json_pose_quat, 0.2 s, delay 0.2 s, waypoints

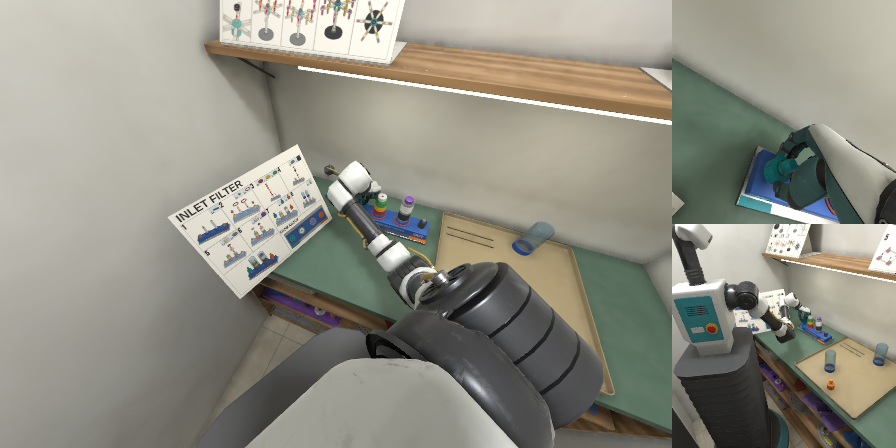R 460 -494 74, -1 0 -100, 34 -94 0, 26, tips 11 26 124, 24 67 125, 6 67 124, -10 43 56, -22 42 50. Base. Head -38 50. Camera 59 -52 669, 49 -39 -77, -62 -79 1
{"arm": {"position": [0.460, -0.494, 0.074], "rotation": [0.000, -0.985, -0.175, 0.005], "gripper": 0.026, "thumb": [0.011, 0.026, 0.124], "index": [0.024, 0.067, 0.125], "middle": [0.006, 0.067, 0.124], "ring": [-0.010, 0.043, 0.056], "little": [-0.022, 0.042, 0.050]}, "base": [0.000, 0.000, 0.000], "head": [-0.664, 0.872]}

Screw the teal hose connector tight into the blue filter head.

{"arm": {"position": [0.461, -0.495, 0.074], "rotation": [0.001, -0.986, -0.169, 0.002], "gripper": 0.034, "thumb": [0.010, 0.021, 0.124], "index": [0.025, 0.072, 0.125], "middle": [0.007, 0.073, 0.125], "ring": [-0.010, 0.044, 0.056], "little": [-0.022, 0.042, 0.051]}, "head": [-0.661, 0.873]}
